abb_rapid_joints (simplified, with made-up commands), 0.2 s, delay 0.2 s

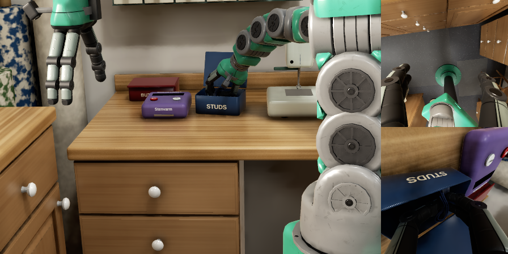R joints -15 28 6 3 11 14 -53, 1027 -72 56, 67 18 -72, 42 71 57, 2, tips 0 -10 144, 12 9 146, -12 10 145. L joints 42 2 6 23 -12 27 97, 335 536 310, 0 0 -100, 75 -67 0, 126, tips 0 75 145, 12 -74 147, -12 -74 147. Camera -598 789 530, 86 -41 -30, -44 -90 -4
T_ROB_R: MoveAbsJ [-14.6,27.9,5.8,3.0,11.0,13.9,-52.7], v10, fine, tool0;
T_ROB_R: g_MoveTo 2.4;
T_ROB_R: Set_thumb [0.0,-10.0,144.0];
T_ROB_R: Set_index [11.5,9.2,145.7];
T_ROB_R: Set_middle [-11.5,9.9,145.4];
T_ROB_L: MoveAbsJ [41.9,1.5,5.8,23.4,-11.7,27.3,97.2], v10, fine, tool0;
T_ROB_L: g_MoveTo 126.1;
T_ROB_L: Set_thumb [0.0,75.1,145.4];
T_ROB_L: Set_index [11.5,-74.1,146.5];
T_ROB_L: Set_middle [-11.5,-74.1,146.5];

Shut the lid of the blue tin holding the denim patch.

T_ROB_R: MoveAbsJ [-14.6,27.4,5.8,3.6,10.9,13.6,-52.9], v20, fine, tool0;
T_ROB_R: g_MoveTo 21.8;
T_ROB_R: Set_thumb [0.0,-19.8,145.1];
T_ROB_R: Set_index [11.5,18.6,146.7];
T_ROB_R: Set_middle [-11.5,18.6,146.5];
